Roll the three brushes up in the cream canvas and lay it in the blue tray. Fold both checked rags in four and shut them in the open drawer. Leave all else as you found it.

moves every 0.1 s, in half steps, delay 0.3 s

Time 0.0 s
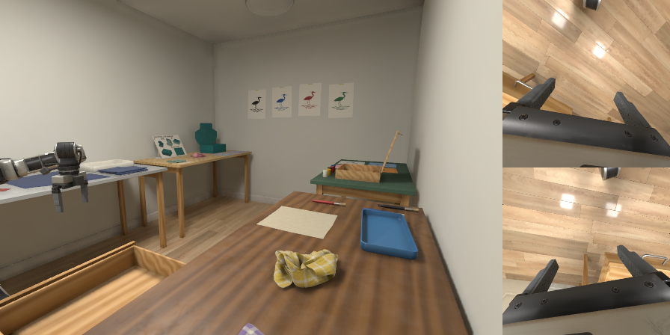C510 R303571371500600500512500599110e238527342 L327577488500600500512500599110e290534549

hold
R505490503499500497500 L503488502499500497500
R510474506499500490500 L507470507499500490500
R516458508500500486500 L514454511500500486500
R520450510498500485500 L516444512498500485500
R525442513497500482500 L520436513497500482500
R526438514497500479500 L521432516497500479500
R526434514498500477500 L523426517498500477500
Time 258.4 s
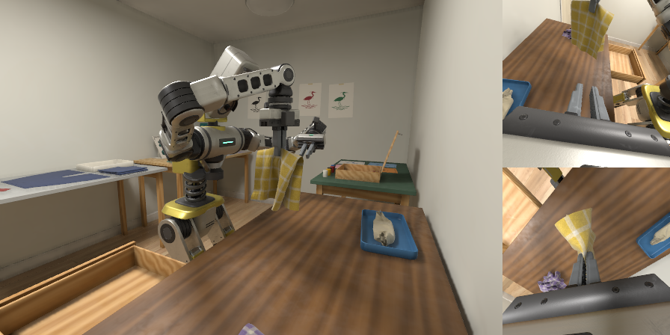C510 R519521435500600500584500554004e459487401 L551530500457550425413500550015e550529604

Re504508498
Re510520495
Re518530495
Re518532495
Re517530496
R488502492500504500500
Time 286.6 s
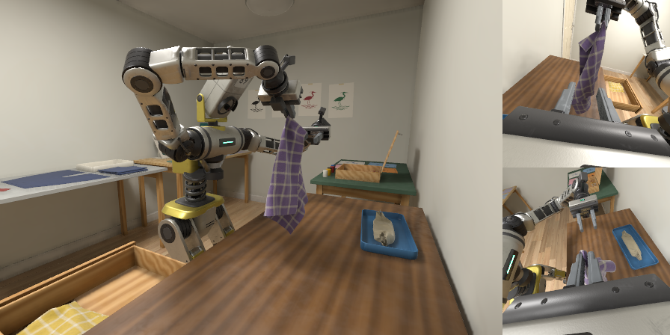C510 R530492453540554574588500452008e436468409 L551511485454523414412500548040e555532593

hold
hold
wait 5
L496498495497494498486
L489496491493488493500
L486496489492484490500
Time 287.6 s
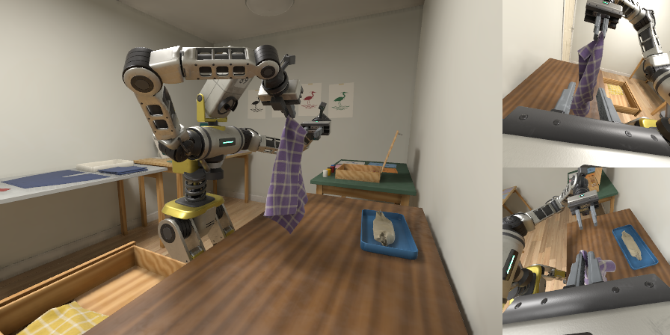C510 R530491453540554574588500452008e436468409 L551508484454522414412500548040e556531591

L485496486490480489500
L484494485489478488500
L483494482487478487500
L482496479487478487500
L480496480487478487500
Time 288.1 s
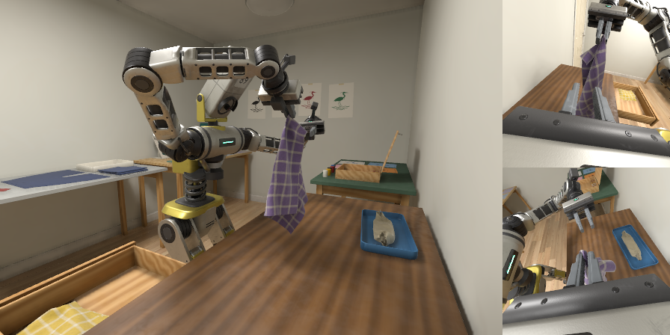C510 R530491453540554574588500452008e436468409 L548507481468518407407510534026e554530595

L479496484490486489500e502502497
L486498489495492492500e505534482
L498500492496492495500e502550471
L484498485496496491500e503576440
L466492476497502486500e495618388
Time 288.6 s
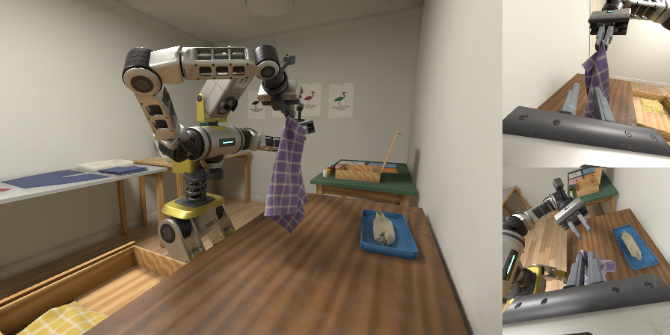C510 R530491453540554574588500452008e436468409 L542506476486510402404524516026e554528597

L482490484495496490500e466646355
L519500503493484503500e432644357
L523506501492476502500e429602391
L505502482488472492500e443560421
L489496472485472486500e449542435
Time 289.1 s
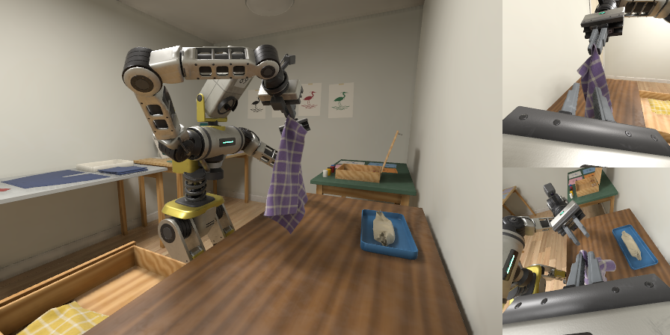C510 R530491453540554574588500452008e436468409 L539504473492507401406532510026e551554574

L486496470486474484500e445538437
L488498471488476485500e437536439
L489500472487478487500e428534445
L491500473487478487500e424532452
L492500476489480488500e424526459
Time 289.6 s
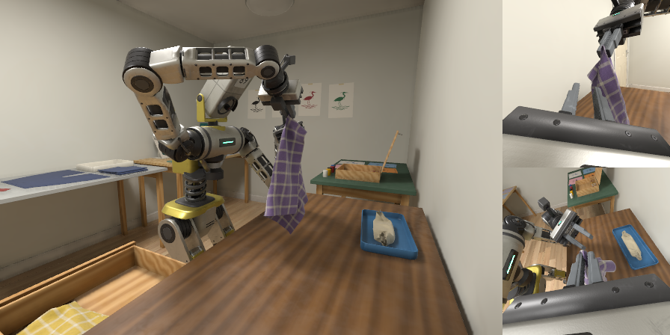C510 R530491453540554574588500452008e436468409 L539504467516494401409539483026e534573551

L492500479492482490500e437518472
L493500481494486491500e455512485
L495500490496492495500e475508494
hold
hold
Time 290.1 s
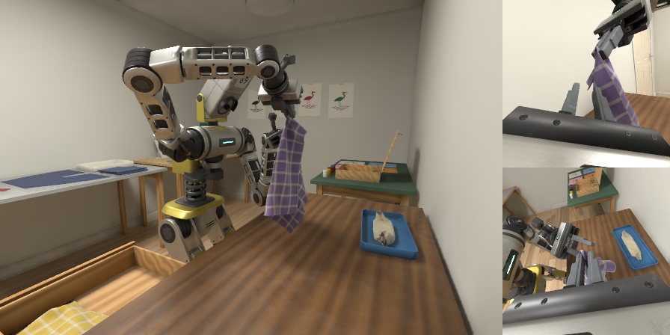C510 R530491453540554574588500452008e436468409 L536504460533482407419545463026e514581539

hold
hold
hold
hold
hold
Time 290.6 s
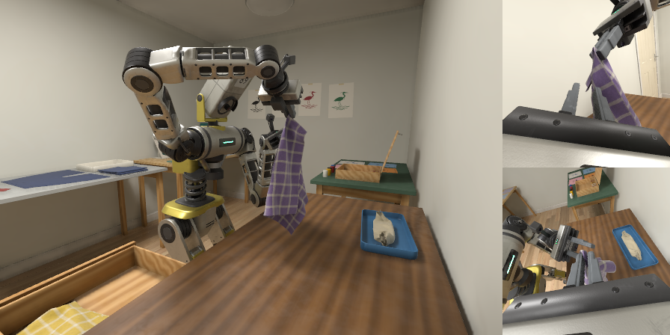C510 R530491453540554574588500452008e436468409 L536504460535480408420546460026e511582538

hold
hold
hold
hold
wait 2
L504500493
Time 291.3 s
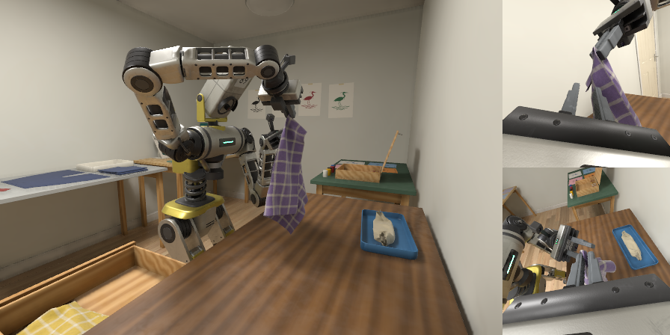C510 R530491453540554574588500452008e436468409 L536504460535480408420546460026e511581538

L508498484
L511496479
L511494479
L511494479
L511494476
L511496479
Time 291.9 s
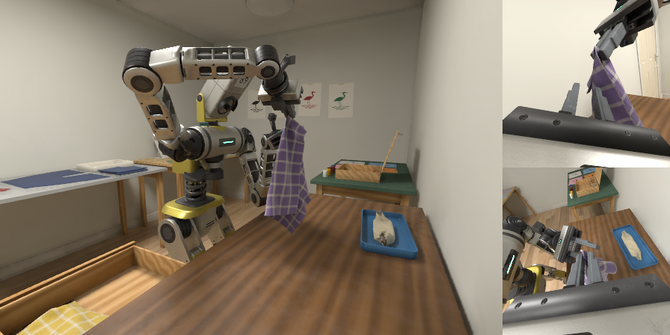C510 R530491453540554574588500452008e436468409 L538504456535480408420546460026e512580536

L508496484
L504498490
hold
hold
hold
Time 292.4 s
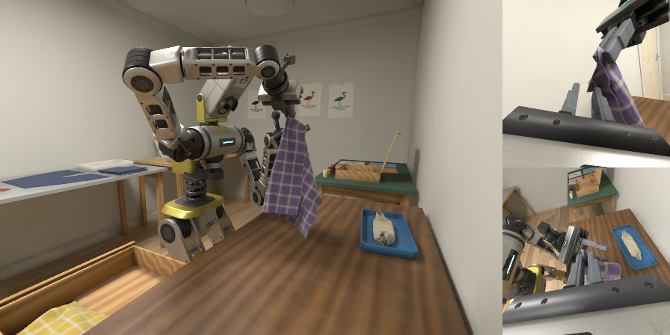C510 R530491453540554574588500452008e436468409 L540502451535480408420546460026e513578532

hold
hold
hold
hold
hold
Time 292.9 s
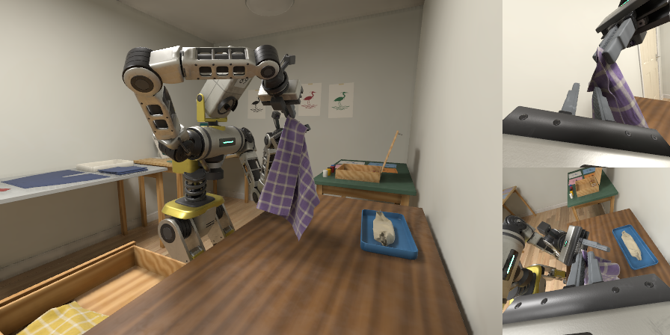C510 R530491453540554574588500452008e436468409 L540502450535480408420546460026e513578532

hold
hold
hold
hold
hold
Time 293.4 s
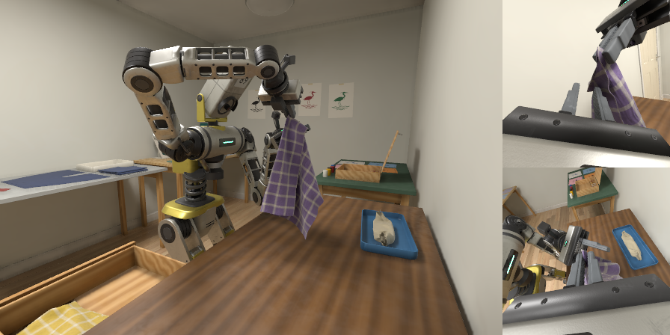C510 R530491453540554574588500452008e436468409 L540502451535480408420546460026e513578532

hold
hold
L497502512
L494504525
L493506529e501512524
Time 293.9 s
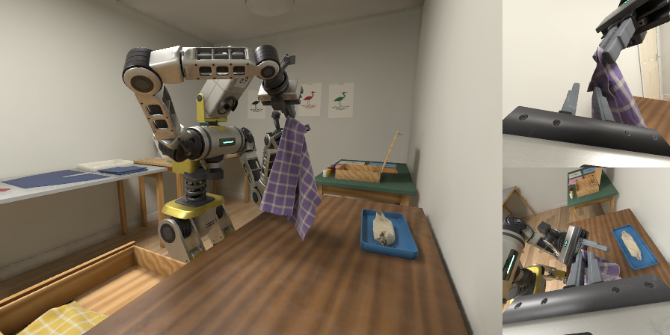C510 R530491453540554574588500452008e436468409 L540502451535480408420546460026e513578532

L496508528498500499500e501512524
L499508523e491512518
L504508517e485510512
L509512508e486508508
L516514501e488508504
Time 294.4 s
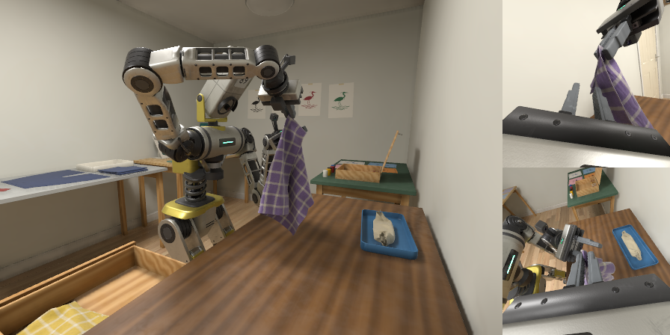C510 R530492453540554574588500452008e436468409 L539504457535480408421546460026e513580537

L521510492e499502502
L523506486e507496500
L519502481e509494494
L511498479e508492488
L505494477e505492484
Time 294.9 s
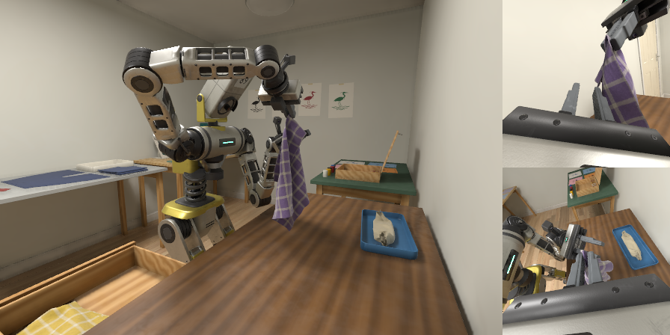C510 R530491453540554574588500452008e436468409 L543507458535479408421546460026e510582538

L501494479e502492482
L500496488e500494488
Le500498496
hold
hold
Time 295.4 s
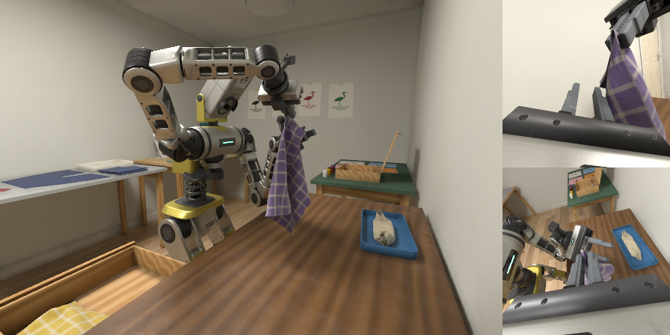C510 R530491453540554574588500452008e436468409 L545506452534480408421546460026e512580535

hold
hold
hold
hold
hold
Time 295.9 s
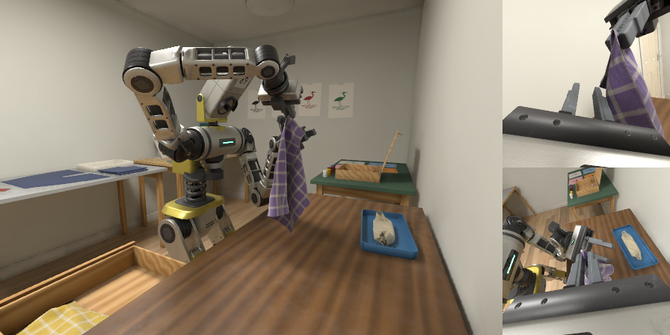C510 R530491453540554574588500452008e436468409 L545506452535480408421546460026e512580535

hold
hold
hold
hold
hold
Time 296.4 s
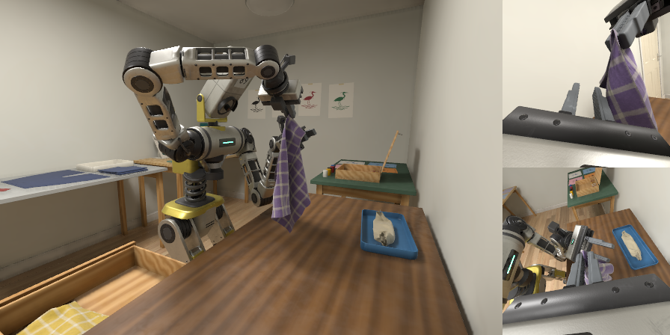C510 R530491453540554574588500452008e436468409 L545506452535479408421546460026e512580535

hold
hold
hold
hold
hold
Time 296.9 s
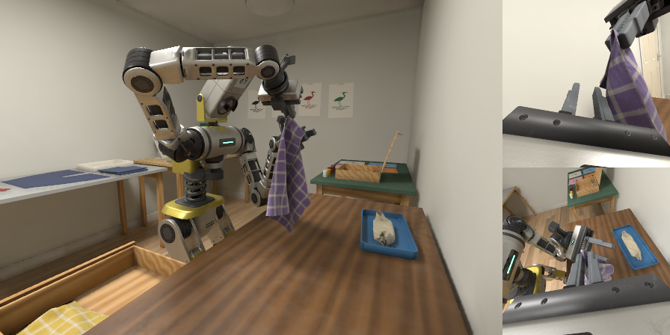C510 R530491453540554574588500452008e436468409 L545506452535480408421546460026e512580535

hold
hold
hold
hold
hold
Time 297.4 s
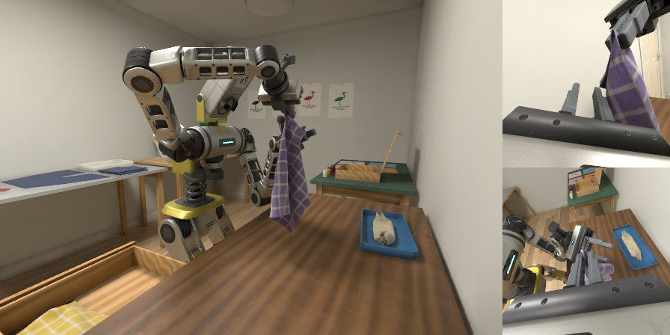C510 R530491453540554574588500452008e436468409 L545506452535480408421546460026e512580535

hold
hold
hold
hold
hold
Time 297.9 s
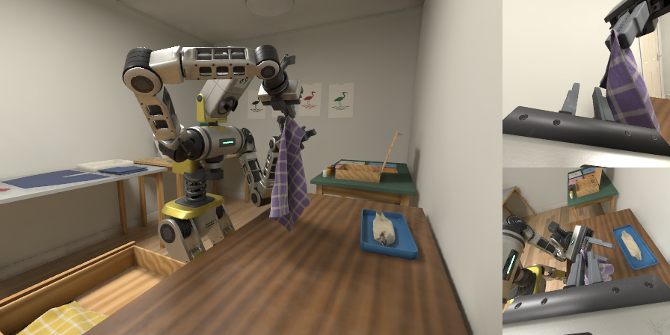C510 R530491453540554574588500452008e436468409 L545506452535480408421546460026e512580535

hold
hold
hold
hold
hold
